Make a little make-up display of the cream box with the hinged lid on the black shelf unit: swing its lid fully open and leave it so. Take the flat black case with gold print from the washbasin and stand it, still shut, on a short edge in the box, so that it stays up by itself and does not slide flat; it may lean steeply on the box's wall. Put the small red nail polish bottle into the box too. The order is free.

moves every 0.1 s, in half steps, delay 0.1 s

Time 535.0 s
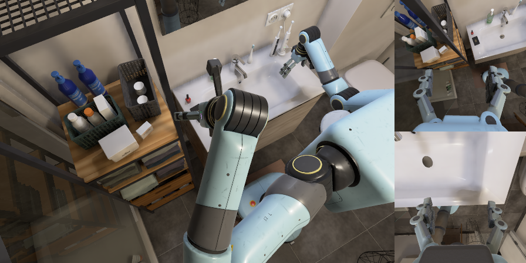C565 R605752448499600501589500546104e641721381 L492632320471584546595523520104e493627229

hold
R500504500 L500504500e500504500
R500516500e500516500 L500516500e500516500
R500532500e500532500 L500532500e498534501
R500546500e501544497 L500546500e483560514
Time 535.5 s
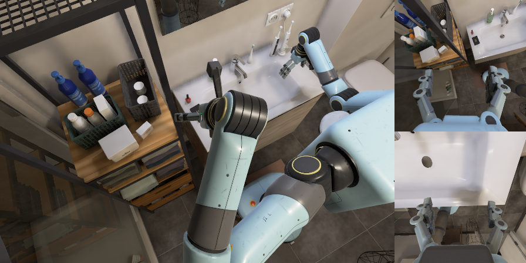C565 R605755448499600501589500546104e641724381 L492636321471584546595522520104e493631229

R500554500e501546497 L499554498e466582530
R500550500e501546497 L500550500e476572523
R500544500e499544498 L498546501e487556513
R502540499e500542500 L501544497e496546506
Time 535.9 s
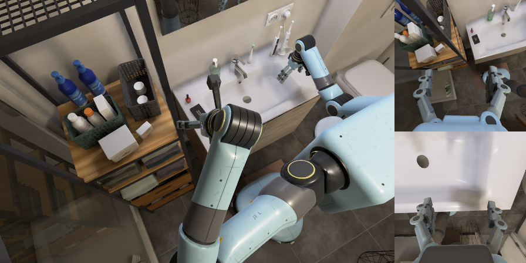C565 R605766448499600501589500546104e641734381 L492646321471584546595523520104e487646234

R501540497e500542500 L501540497e506536494
R500540500e500542500 L500540500e510532491
R498536501e498542501 L500536500e518522484
R500526500e497538503 L500526500e538498469
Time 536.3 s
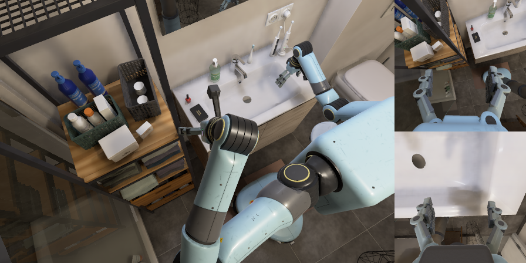C565 R605774448499600501589500546104e641743381 L492655321471584546595523520104e489653232

L501510497e530490476
hold
hold
R498504501
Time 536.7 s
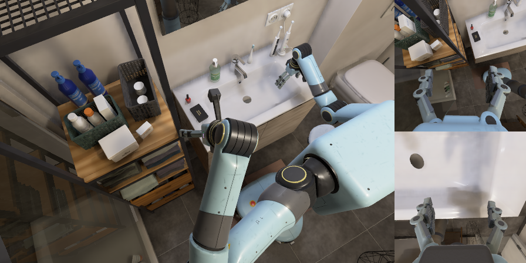C565 R606775448499600501589500546104e641745381 L492656320471584546595523520104e493651229

hold
R503500495 L498498501
R511498482505500503500 L487486500505496496500
R518500465510500505500 L474472498510490493500
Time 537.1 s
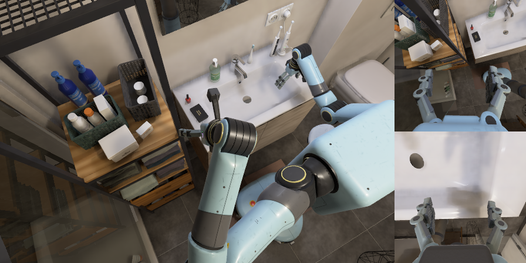C565 R606776447499600502589500546104e642746379 L491655321471584547595521521104e492652230

R524502450513500506500 L459456496515484487500
R528500443515500508500 L448446496520478483491
R533500439515500508500 L446444496522476483500
R533502439515500508500 L447446498524476482487
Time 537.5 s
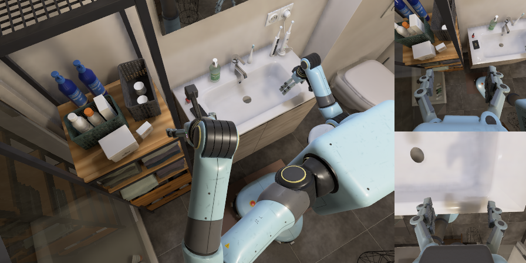C565 R612775435493599513589500546104e649755365 L481645320474580554593506536095e493650229

R531502440515500508500 L447448498524476482500
R531500440515500508500 L451452499526478483494
R530500438515498508500 L453454498526478483500
R530502438515498508500 L453456498526476483495
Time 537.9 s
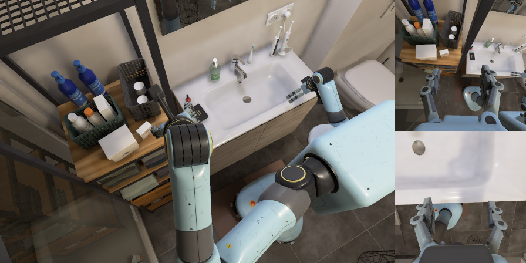C565 R619775422487596525589500546104e659759347 L471634320475573563585486550084e494649229

R531504440515500508500 L453456498524476484500
R532508441515500508500 L455458498524476484495
R530518442515500508500 L457460497526476483500
R528528445513500508500 L457460497526478483495
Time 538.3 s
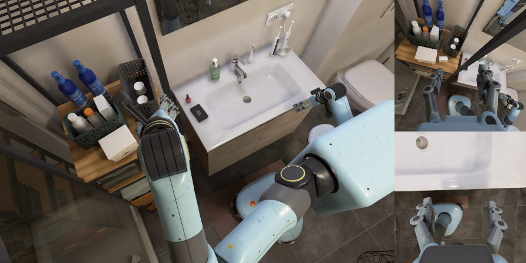C565 R625777410481592535589500546104e669759325 L461625319473565571572465560074e495647228

R524540450511500507500 L457460497526478483500
R522548457510500505500 L460462498524476482495
R520556464508500504500 L460464498524476482500
R517560469505500503500 L459464496524476484495
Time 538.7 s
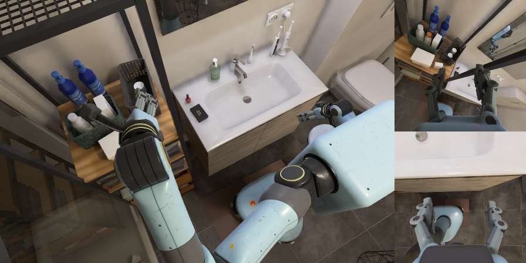C565 R630787400478588542589500546104e679753307 L452617318469556577556445562064e497644228

R513560475505500503500 L459464496526476483500
R510552478505500503500 L461464498526476483496
R510536484 L461464496524478484500
R507522489 L461466496524478484496
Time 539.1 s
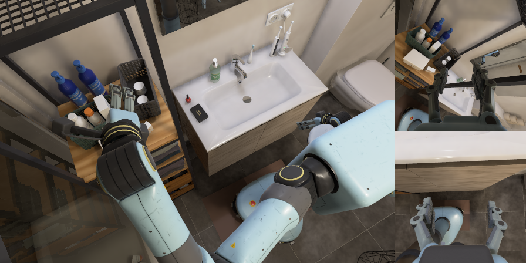C565 R633798396476586545589500546104e683748299 L443610318462546580537428559055e498642229

L461466498525476481500
L461466496525476481500
L462466493524476484500
R500500500 L465468495524478484500
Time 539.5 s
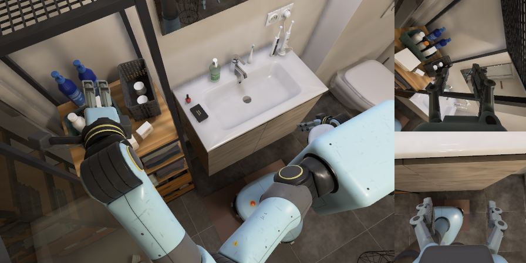C565 R633799395476586545589500546104e683748299 L435603317454537581517415549051e499638229

L465468495526478483500
L463468495526476483500
L463468495526476483500
L465468496524478484500
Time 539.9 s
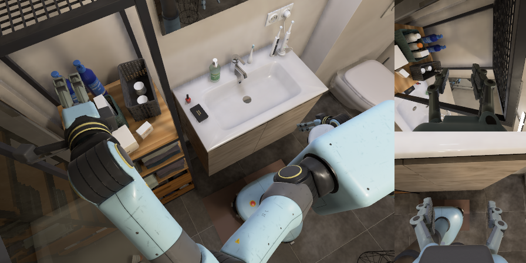C565 R633799395476586545589500546104e683748299 L428597316446530579500407536051e500635230

L472472497522482484500
L476476497517484488500
L484484497513488494500
L491490499508494498500
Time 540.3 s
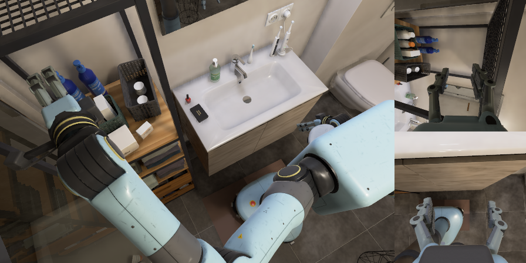C565 R633799395476586545589500546104e683748299 L422591315439525575486403520051e502629233

L496496499504498499500
hold
hold
hold
R500502500 L502502499
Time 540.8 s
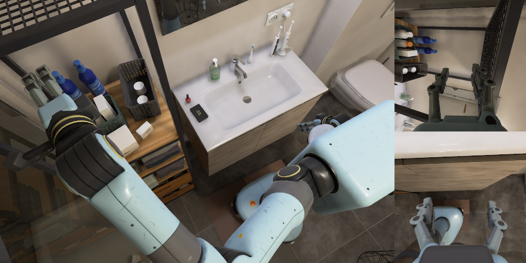C565 R633799395476586545589500546104e683748299 L421591315438524575485403519051e502629233

R500506500e500506500 L502506499e500506500
R500514500e500514500 L500512500e503512501
R500520500e502522499 L500520500e503518501
R500526500e502526499 L500526500e500526500
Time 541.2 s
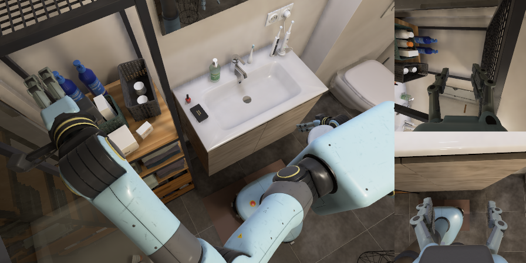C565 R633802395476586545589500546104e683751299 L421593315438524575485403519051e502632233

R500532500e500532500 L500532500e500534500
R500540500e500538500 L500540500e500540500
R500546500e500542500 L500546500e498546501
R500550500e500542500 L501550502e495552497
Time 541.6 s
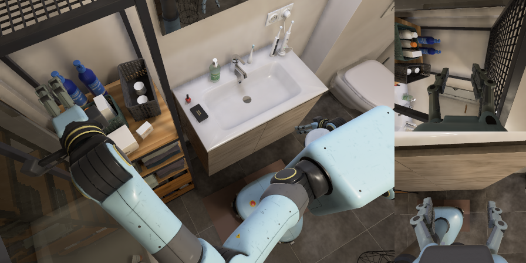C565 R633810395476586545589500546104e683758299 L421602315438524575485403519051e502641233

R500550500e500540500 L501550502e495552497
R500546500e500540500 L500548500e496548499
R500542500e500540500 L500542500e500542500
R500540500e500540500 L500540500e501540502
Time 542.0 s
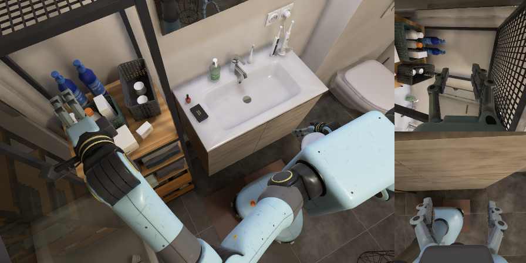C565 R633820395476586545589500546104e683767299 L421612315438524575485403519051e501651233

R500540500e500540500 L500540500e501540502
R500542500e502540499 L500542500e501542502
R500544500e502540499 L500544500e498544501
R500542500e500540500 L501542502e501542502
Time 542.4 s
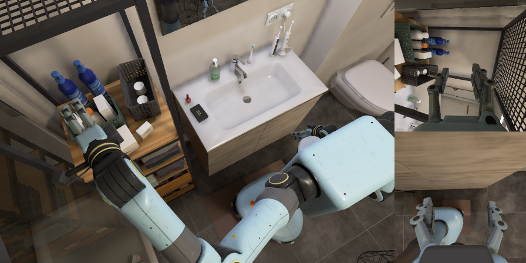C565 R633828395476586545589500546104e683774299 L421620315438524575485403519051e500658233

R500542500e500540500 L501542502e499542503
R500540500e500540500 L500542500e501542502
R502542499e502540499 L500544500e499546503
R502542499e502540499 L500542500e501542502
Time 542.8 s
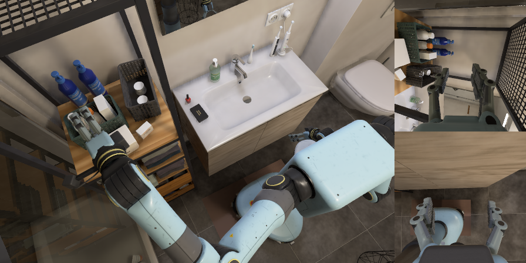C565 R633838395476586545589500546104e683784299 L421630315438524575485403519051e500670233

R500546500e500540500 L500544500e499546503
R500544500e498540501 L500544500e499544503
R499542498e500540500 L501542502e499542504
R500542500e500540500 L501544502e499544503
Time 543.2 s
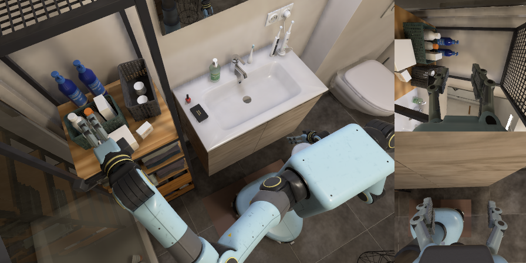C565 R633846395476586545589500546104e683791299 L421638316438524575485403519051e500677234

R500544500e500540500 L500544500e499544503
R500544500e500542500 L500546500e497546503
R500546500e500542500 L500546500e497548503
R500544500e500542500 L500544500e499546504
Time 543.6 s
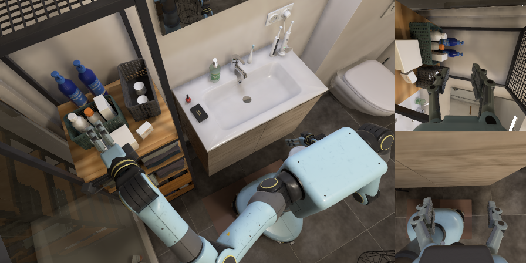C565 R633857395476586545589500546104e683802299 L421649316438524575485403519051e499690234

R500544500e500542500 L501546502499500498500e499544504
R500546500e500540500 L501546502e497546505
R500546500e501540502 L500546500e495550504
R500544500e500540500 L500544500e495550504
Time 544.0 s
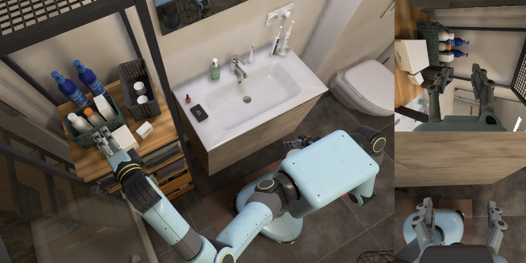C565 R633867395476586545589500546104e683811299 L421659316438525575484403519051e498700235

R500544500e500540500 L498544501e495548504
R500544500e500538500 L500542500e497548503
R500542500e500538500 L500542500e497546503
R500540500e500538500 L500542500e497544505
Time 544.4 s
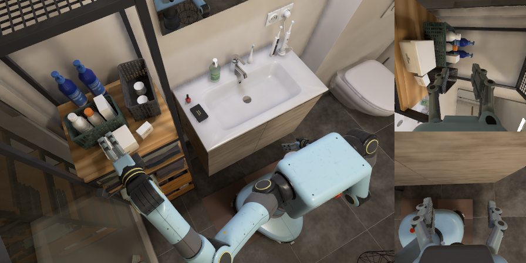C565 R633876395476586545589500546104e683819299 L421668316438525575484403519051e498711236

R500540500e500538500 L500542500e497546505
R500544500e500538500 L500544500e495550504
R500542500e500536500 L500542500e496548506
R500542500e500536500 L500542500e497546505
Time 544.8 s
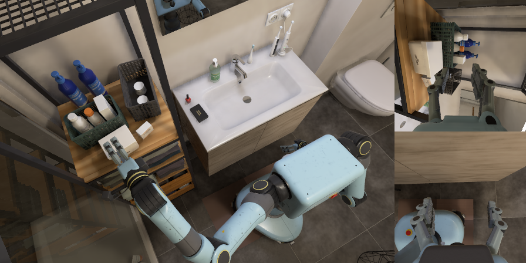C565 R633885395476586545589500546104e683827299 L421677316438525575484403519051e497721237

R500542500e500536500 L500542500e496548506
R500544500e500536500 L500542500e495550504
R500538500e500534500 L500538500e497544505
R500532500e500534500 L502532499e502536506
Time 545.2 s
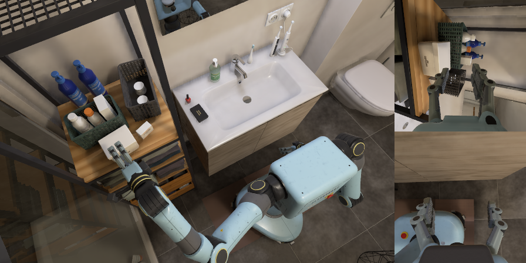C565 R633894395476586545589500546104e683834299 L421686316438525575484403519051e496731238

R500526500e500530500 L503524497e506528506
R500520500e500522500 L501518497e504522505
R500512500e500512500 L499512498e501516502
L502504499
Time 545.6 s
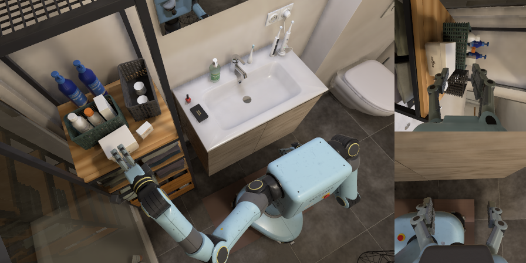C565 R633898395476586545589500546104e683839299 L421690315438524575484403519051e497736239

R500502500
hold
hold
L498502501501500502500
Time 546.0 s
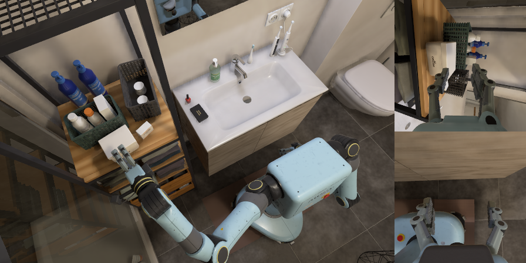C565 R633898395476586545589500546104e683839299 L421690315438525575484403519051e497735239

L498502501
L494514506
L486530515
L478546522
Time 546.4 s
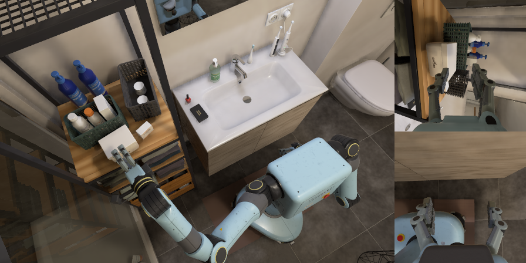C565 R633898395476586545589500546104e683839299 L420693316438524575485403519051e494739239

L474552525
L477544526
L481532525
L485516519500500500500
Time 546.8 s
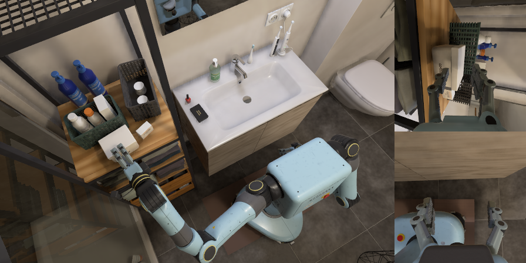C565 R633898395477586545589500546104e683839299 L415702322438524575485403518051e486749243

L488506514
R500500500 L492496509
L496490506
L499484503
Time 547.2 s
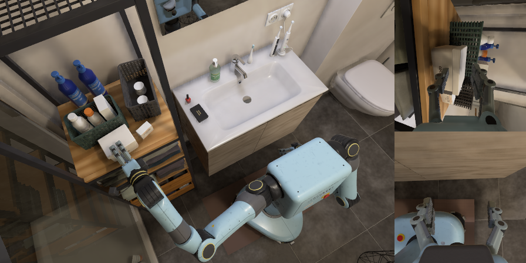C565 R633898395477586545589500546104e683839299 L413702324438524575485403518051e487746243

L500478500
L501474502
L499472503
L499476503
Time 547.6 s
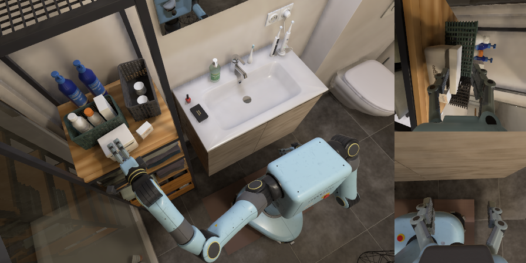C565 R633898395477586545589500546104e683839299 L413697324438524575485403518051e492737243

L499482503
L499488503
hold
hold
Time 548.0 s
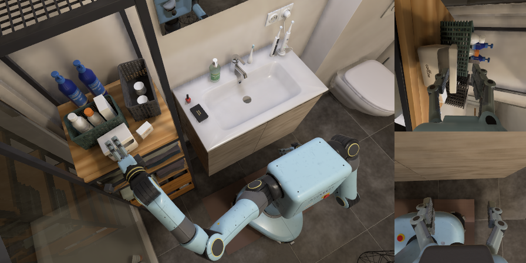C565 R633898395477586545589500546104e683839299 L413694325438524575485403518051e494733244

hold
L499510503
L496518506
L489514512
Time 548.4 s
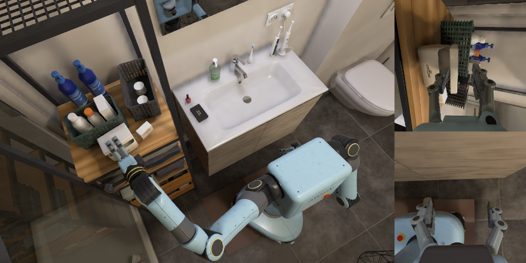C565 R633898395477586545589500546104e683839299 L412696326438524575485403518051e492735244

L488500516
L492484515
L493472511
L493464511
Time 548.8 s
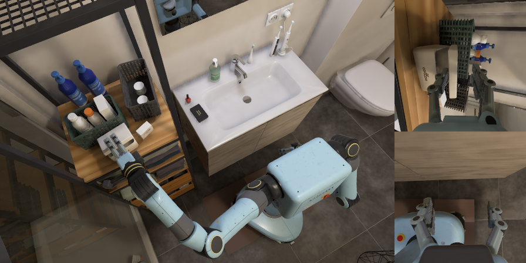C565 R633898395477586545589500546104e683839299 L410694328438524575485403518051e493732246

L490460514
L487462519
L485466524
L479470528
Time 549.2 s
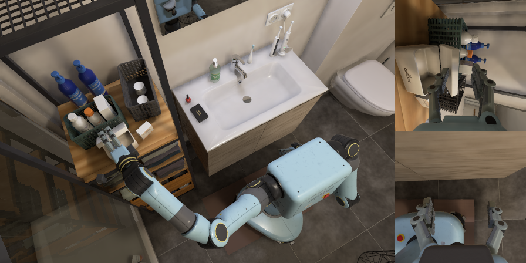C565 R633898395477586545589500546104e683839299 L407686332438524575485403518051e497719255

L478474530
L478480535
L477484533
L479490528
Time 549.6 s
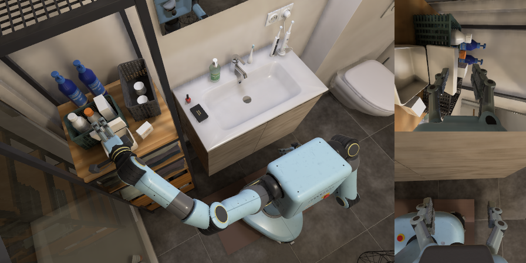C565 R633898395477586545589500546104e683839299 L403682339438524575485403518051e497714264

L482494523
L487496519501500502500
L490498516
hold
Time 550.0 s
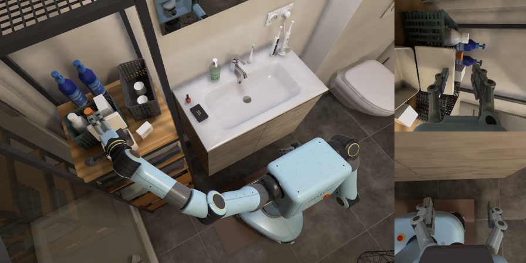C565 R633898395477586545589500546104e683839299 L400680344438524575485403518051e495711274

L497500503
hold
hold
hold
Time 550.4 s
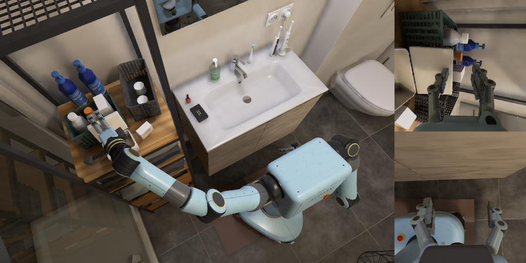C565 R633898395477586545589500546104e683839299 L399680344438523575485403518051e495711274

hold
hold
L499504503
L497508503
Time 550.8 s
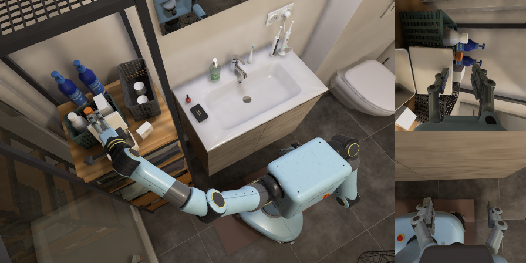C565 R633898395477586545589500546104e683839299 L399680344438523575485403518051e495711274

hold
hold
hold
hold
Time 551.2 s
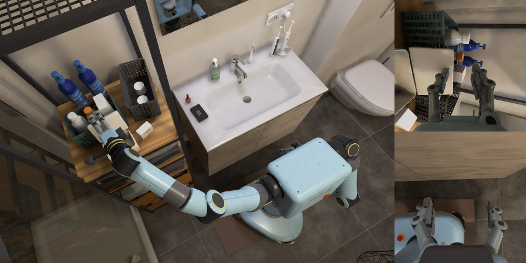C565 R633898395476586545589500546104e683839299 L399681344438523575485403518051e495712274

hold
hold
L510496491
L519494479
